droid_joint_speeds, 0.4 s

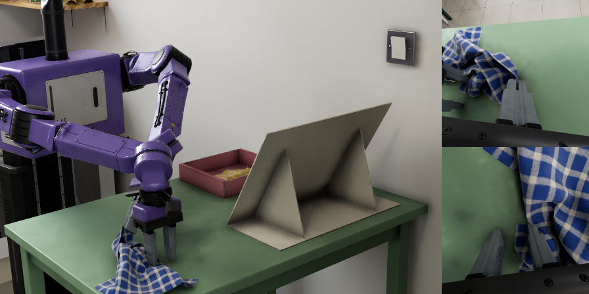R joints 90 15 75 34 -51 -94 -124, 692 -220 19, 5 -1 -100, -17 -99 0, 37. L joints 107 -12 44 60 5 -30 100, 575 -205 49, 15 -68 -72, -92 17 -35, 2. Torso joints 664. Base. Camera 1769 -1172 685, -66 70 -28, 74 68 -3

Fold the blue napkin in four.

[-0.01, -0.01, 0.00, -0.03, 0.00, 0.00, -0.02, 0.60, 0.00, 0.00, 0.00, 0.00, 0.00, 0.00, 0.00, 1.00, 0.000, 0.000, 0.000, 0.000]
